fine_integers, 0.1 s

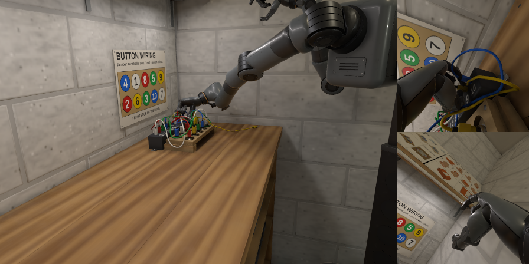R 528 58 1403, 68 46 -57, 47 33 82, 43, tips 17 6 119, 27 87 120, 6 44 75, -13 40 67. L 739 341 925, -11 61 -79, -78 -55 -31, 0, tips 11 -37 107, 25 -56 111, 6 -45 63, -14 -43 56. Base. Camera -442 959 1226, 82 -50 -27, -53 -85 -2
52810,5817,140266,11329,21761,11277,4272,1687,610,11917,2731,8660,12044,560,4403,7460,-1309,4013,6669,73919,34080,92478,-23178,10626,5010,0,1098,-3693,10711,2474,-5644,11082,560,-4507,6345,-1354,-4257,5618,0,0,0

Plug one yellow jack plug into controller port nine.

53192,5884,140122,11351,21785,11260,4316,1658,567,11915,2695,8654,11983,560,4404,7470,-1324,4011,6679,73902,33666,91749,-23285,10804,5127,0,1955,-4985,10091,2372,-4087,10043,560,-4508,6365,-1341,-4245,5641,2,0,2
